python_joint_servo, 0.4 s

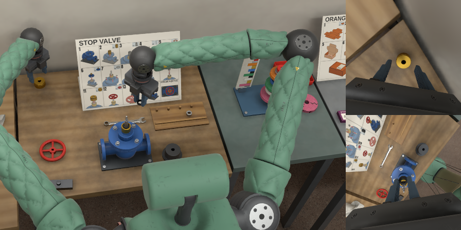R joints 125 33 -108 120 -64 79 131, 605 -34 1066, 0 0 -100, -79 -62 0, 21. L joints 99 31 -113 63 -75 77 -114, 1005 290 841, 1 0 -100, 59 -80 0, 62. Torso joints 552. Base. Camera -459 309 2437, 56 -25 -79, -29 -95 10
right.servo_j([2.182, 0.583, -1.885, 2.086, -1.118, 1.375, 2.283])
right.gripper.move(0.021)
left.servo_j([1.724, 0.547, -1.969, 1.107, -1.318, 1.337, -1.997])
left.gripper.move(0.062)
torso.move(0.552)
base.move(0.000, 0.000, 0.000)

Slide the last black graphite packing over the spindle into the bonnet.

right.servo_j([2.205, 0.496, -1.839, 2.067, -1.060, 1.371, 2.350])
right.gripper.move(0.013)
